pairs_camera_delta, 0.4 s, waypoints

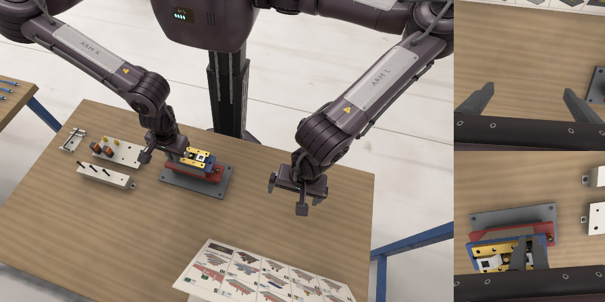R -162 21 807, 2 49 87, -93 -30 19, 9. L 179 119 714, 3 49 87, -95 -25 17, 110. Base. Camera 857, -3 -49 -87

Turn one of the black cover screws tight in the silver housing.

R: position x=-3 y=-3 z=+2 rotation rx=+1.3 ry=+24.0 rz=+42.5 grip=+15 | L: position x=-1 y=+0 z=+0 | base forward=+0 left=+0 turn_left=+0.0
